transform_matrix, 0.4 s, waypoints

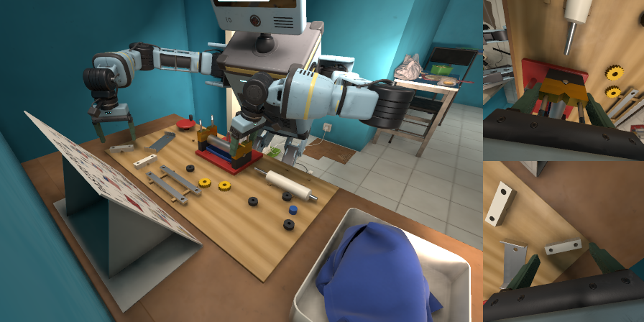R 588 -364 66, 0 0 -100, 69 -72 0, 95. L 441 78 94, -5 -25 -97, 98 -18 0, 80. Base. Camera 1002 401 470, -72 -42 -55, -51 86 2
right matrix: 0.724 0.689 0.000 0.588 0.689 -0.724 -0.003 -0.364 -0.002 0.002 -1.000 0.066; gripper: 0.095
left matrix: 0.173 0.984 -0.048 0.441 0.952 -0.179 -0.249 0.078 -0.254 -0.003 -0.967 0.094; gripper: 0.080
base: 0.000 0.000 0.000

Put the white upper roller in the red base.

right matrix: 0.724 0.689 0.000 0.588 0.689 -0.724 -0.003 -0.364 -0.003 0.002 -1.000 0.066
left matrix: 0.173 0.984 -0.046 0.441 0.952 -0.179 -0.249 0.078 -0.253 0.000 -0.967 0.097; gripper: 0.092
